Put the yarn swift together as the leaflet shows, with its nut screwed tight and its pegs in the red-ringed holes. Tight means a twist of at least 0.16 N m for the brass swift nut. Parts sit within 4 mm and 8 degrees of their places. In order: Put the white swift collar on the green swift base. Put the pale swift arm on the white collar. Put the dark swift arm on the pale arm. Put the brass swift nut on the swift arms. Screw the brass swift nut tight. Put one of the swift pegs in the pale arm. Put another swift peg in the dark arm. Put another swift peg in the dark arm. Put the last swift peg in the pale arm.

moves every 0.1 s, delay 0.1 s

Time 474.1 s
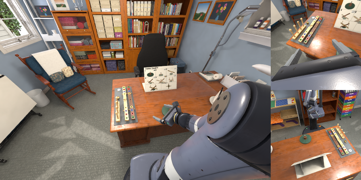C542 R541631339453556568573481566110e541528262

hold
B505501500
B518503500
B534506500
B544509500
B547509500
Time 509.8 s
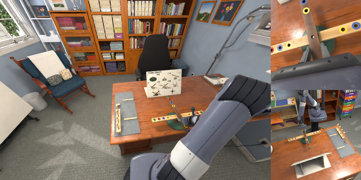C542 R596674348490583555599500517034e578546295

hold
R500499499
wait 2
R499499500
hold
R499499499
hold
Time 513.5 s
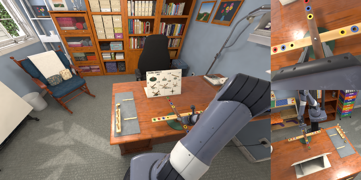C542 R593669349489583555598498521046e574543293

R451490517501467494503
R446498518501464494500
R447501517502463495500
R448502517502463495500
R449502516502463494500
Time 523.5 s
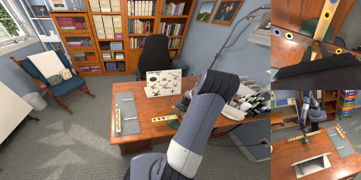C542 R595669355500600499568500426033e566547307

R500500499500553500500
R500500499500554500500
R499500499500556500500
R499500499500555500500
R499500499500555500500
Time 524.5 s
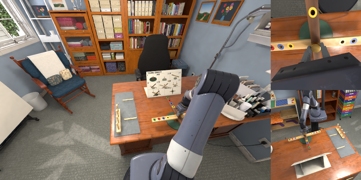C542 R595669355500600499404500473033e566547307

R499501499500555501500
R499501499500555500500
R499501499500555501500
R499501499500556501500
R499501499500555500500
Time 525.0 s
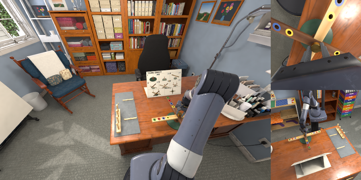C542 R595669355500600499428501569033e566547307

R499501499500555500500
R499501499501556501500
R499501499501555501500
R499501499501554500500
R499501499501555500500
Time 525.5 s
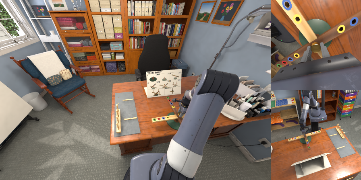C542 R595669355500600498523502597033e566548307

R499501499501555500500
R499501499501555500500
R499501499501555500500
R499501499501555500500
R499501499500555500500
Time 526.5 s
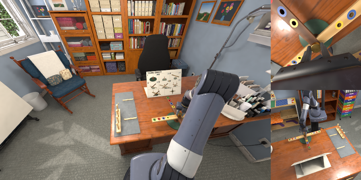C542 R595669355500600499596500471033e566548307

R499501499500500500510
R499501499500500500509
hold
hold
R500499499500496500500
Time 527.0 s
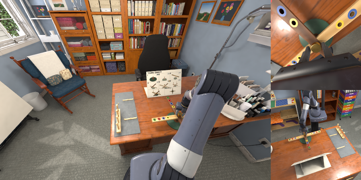C542 R595670355500600499596500471042e566548307

R500499499500476500500
R500499499500455500500
R500500500500446500500
R500500500501444500500
R500500500501445500500
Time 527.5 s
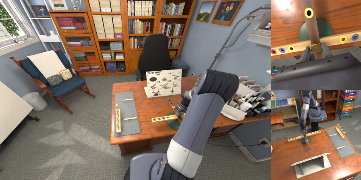C542 R595670355500600499593501536042e566548307

R500499499500445500500
R500499499500445500500
R500499499500444500500
R500500499500444500500
R499500500500445500500
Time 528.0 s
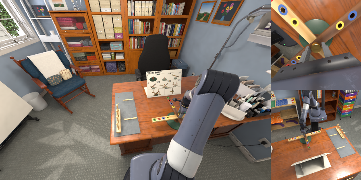C542 R595670355500600499516501599042e566548307

R500500500500444500500
R500499499500444500500
R500499499500444500500
R500499499500445500500
R500500500500444500500
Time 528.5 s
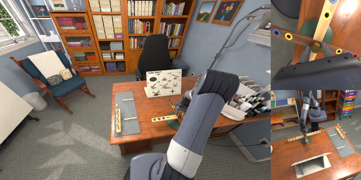C542 R595670355500600499423501563042e566548307

R500500500501445500500
R500500499501444500500
R500499499500445500500
R500499499500444499500
R500500500500444499500
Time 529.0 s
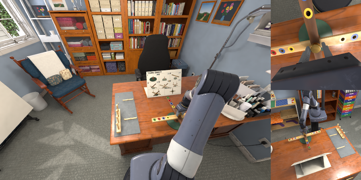C542 R595670355499600499406499465042e566548307

R499500499500444500500
R499499499500444500500
R500499499500444500500
R500499500500449500500
R500500500500468500500
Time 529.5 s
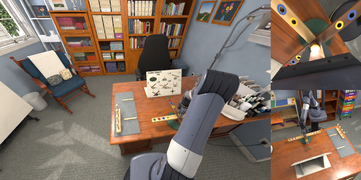C542 R595670355500600499483499401042e566548307

hold
hold
R500499499500500500460
hold
hold
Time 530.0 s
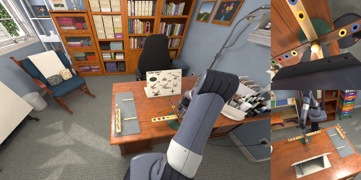C542 R595670355500600499502499400034e566548307

hold
R500500499500504500500
R500500499500524500500
R500500499500544500500
R500500499500554500500
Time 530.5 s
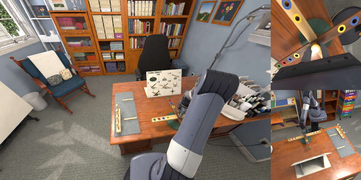C542 R595670355500600499478499402033e566548307

R500500498500555500500
R500500498500555500500
R500500498500555500500
R499500498500556500500
R499500498500556500500
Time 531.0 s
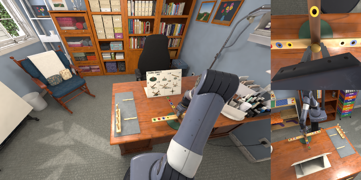C542 R595670355500600499405499469033e566548307

R499500498500556500500
R499500498500556500500
R499500498500556500500
R498500498500555500500
R498500498500556500500
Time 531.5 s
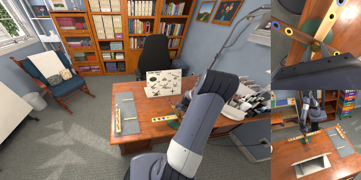C542 R595670355500600499426501567033e566548307

R498500498500556501500
R498500498500556501500
R498500498500556501500
R498500499500555501500
R498500499500556501500
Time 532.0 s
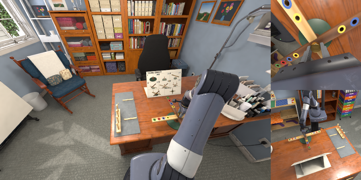C542 R595670355500600499521501598033e566548307

R498500499500555501500
R498500499500556501500
R498500500501556501500
R498500500501556500500
R498500500500556500500
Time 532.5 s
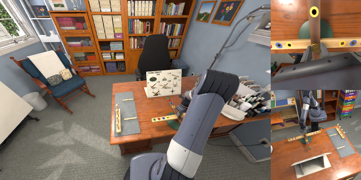C542 R595670355500600499595500531033e566548307

R498500500500552500500
R499500500500532500500
hold
hold
hold
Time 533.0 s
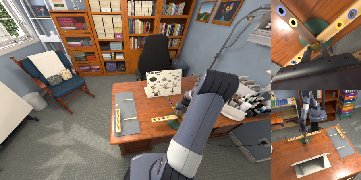C542 R595670355500600499596500471033e566548307

R499500500500500500510
R499500500500500500509
hold
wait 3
R500499499501488500500
R500499499501465500500
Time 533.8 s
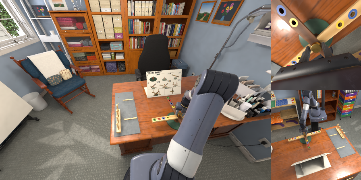C542 R595670355500600499596500474042e566548308

R500499499500449500500
R500499500500446500500
R500500500500445500500
R500500499500444500500
R500499499500445500500
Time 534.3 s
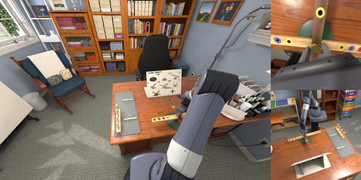C542 R595670355500600499578501563042e566548307

R500499499500445500500
R500500500500445500500
R500500500500444500500
R500499500500444500500
R500499499500444500500
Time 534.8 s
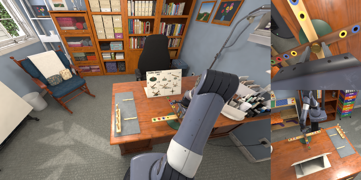C542 R595670355500600499485501599042e566548307

R500500499500445500500
R500500499500445500500
R500499499500445500500
R500499500501444500500
R499500500501445500500
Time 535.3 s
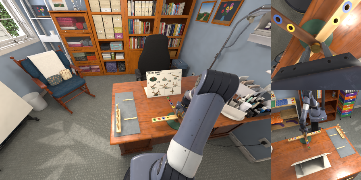C542 R595670355500600499407500536042e566548307

R500500499500444500500
R500499499500445499500
R500499499500445499500
R499499499500444500500
R500500500500444500500
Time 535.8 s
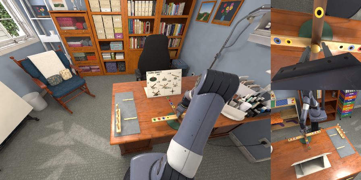C542 R595670355500600499422499438042e566548307

R500500500500445500500
R500500499500445500500
R500499499500457500500
R500499499500478500500
hold
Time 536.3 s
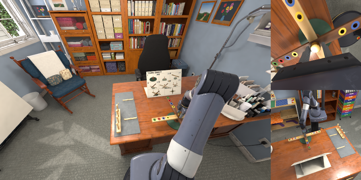C542 R595670355499600499501499400042e566548307

hold
R500500500500501500460
hold
hold
hold
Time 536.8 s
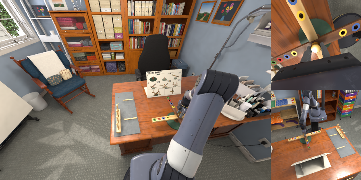C542 R595670355499600498502498400033e566548308

R500499499500512500500
R500499499500535500500
R500499499500550500500
R500500499500554500500
R500499498500555500500
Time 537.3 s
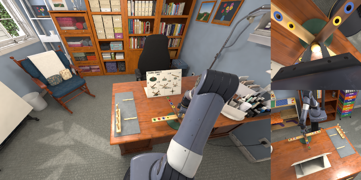C542 R595670355499600499450499413033e566548307

R500499498500556500500
R499499498500556500500
R499499498500556500500
R499499498500556500500
R499499498500555500500
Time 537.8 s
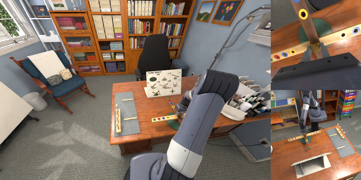C542 R595670355500600499400500500033e566548307

R499499498500556500500
R499499498500556500500
R498499498500556501500
R498499498500555501500
R498500498500555501500
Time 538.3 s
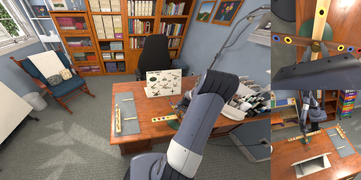C542 R595670355500600499450501587033e566548307

R498500498500556501500
R498500499500556501500
R498500499500556501500
R498500499500556501500
R498499499500555501500
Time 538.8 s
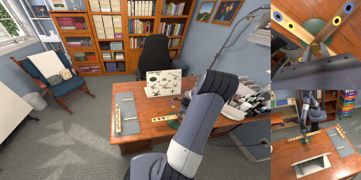C542 R595670355500600499550501587033e566548308

R498499499500556501500
R498499500501556501500
R498499500501555500500
R498499500500556500500
R499499500500543501500
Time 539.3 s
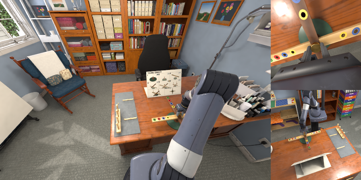C542 R595670355500600499600500500033e566548307

R499499500500521500500
R499499500500505500500
hold
hold
R499499500500500500510
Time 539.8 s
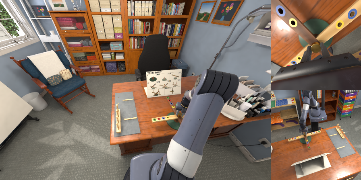C542 R595670355500600499596500471033e566548308

R499499500500500500509
hold
hold
R500500499501487500500
R500500499501465500500
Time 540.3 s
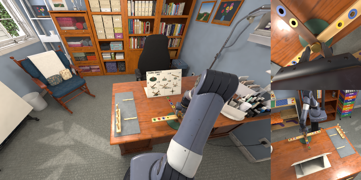C542 R595670355500600499596500473042e566548308

R500499499500450500500
R500499500500445500500
R500500500500444500500
R500500499500444500500
R500499499500444500500
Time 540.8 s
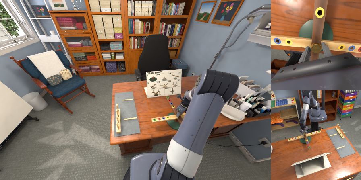C542 R595670355500600499578501562042e566548307

R500499499500445500500
R500500499500445500500
R500500499500444500500
R500499500500444500500
R500499500500444500500
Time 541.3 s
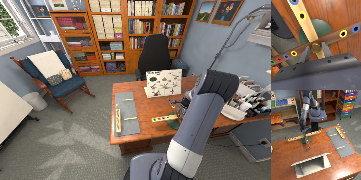C542 R595670355499600499485501599042e566548307

R499500499500444500500
R499500499500444500500
R500499500500445500500
R500499500501444500500
R500500499501444500500
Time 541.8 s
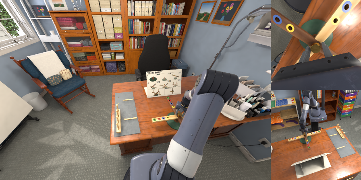C542 R595670355499600499407500536042e566548308

R500500499500445499500
R500499499500445499500
R500499499500444500500
R500499499500445500500
R500500500500445500500
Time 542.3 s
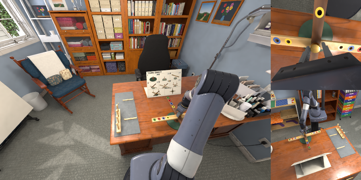C542 R595670355499600499422499438042e566548307

R500500500500444500500
R500500499500445500500
R500499499500458500500
R500499499500478500500
hold
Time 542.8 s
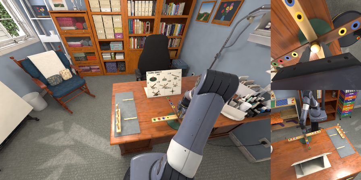C542 R595670355499600498500498400042e566548308

hold
R500500500501501500460
hold
hold
hold
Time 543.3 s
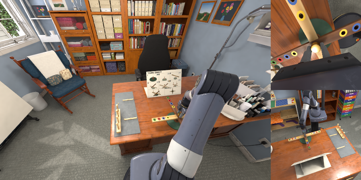C542 R595670355499600499502499400033e566548307

R500499499500512500500
R500499499500535500500
R500499499499550500500
R500499499499555500500
R499499499500555500500
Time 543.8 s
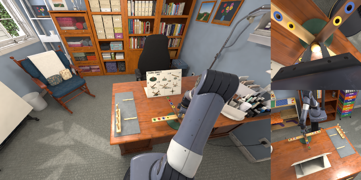C542 R595670355500600499450499414033e566548307

R499499498500555500500
R499499498499556501500
R499499498500556501500
R499499498500556501500
R499499498500556501500
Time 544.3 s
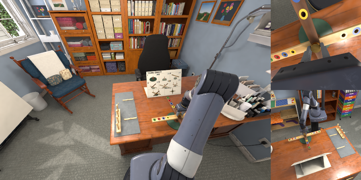C542 R595670355500600500400500500033e566548307

R499499498500556501500
R499499498500555501500
R498499498500556501500
R498499498500556501500
R498499498500556501500
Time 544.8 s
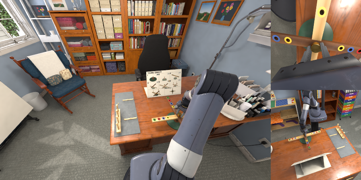C542 R595670355501600499450501587033e566548307

R498499498501555501500
R498499499501555501500
R498499499501556501500
R498499499501555501500
R498499499501555501500
